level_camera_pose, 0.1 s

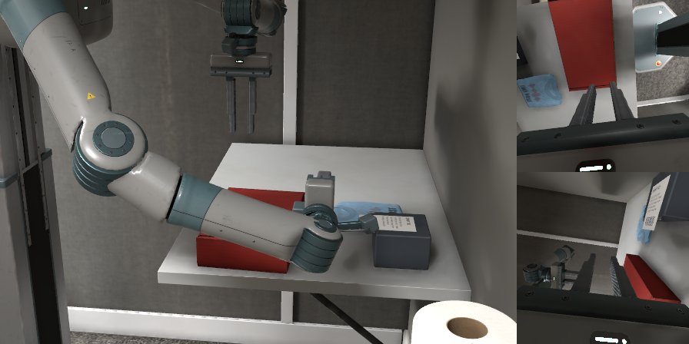R 124 443 1182, 15 0 99, 0 100 0, 31. L -37 398 1442, 0 100 0, -99 0 14, 30. Base. Camera 634, 0 33 94, 100 0 0
R531611546515500599500600500031 L491599610500600500401500514030 B500500500

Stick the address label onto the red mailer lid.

L490599611500600500401500514030 B540500500
